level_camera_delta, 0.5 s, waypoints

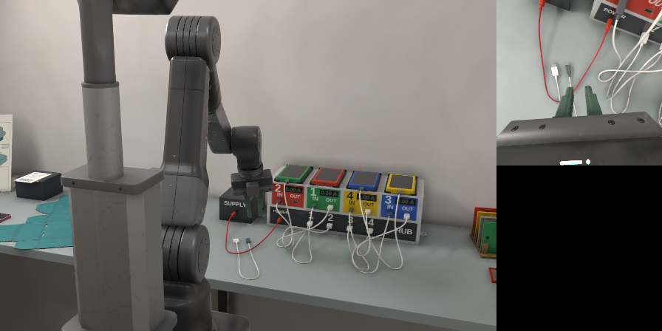R 24 532 1426, 10 97 23, 99 -12 6, 19. Base. Camera 641, 0 27 96, 100 -1 0

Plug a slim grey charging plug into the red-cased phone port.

R484566517514492515500 B500500500
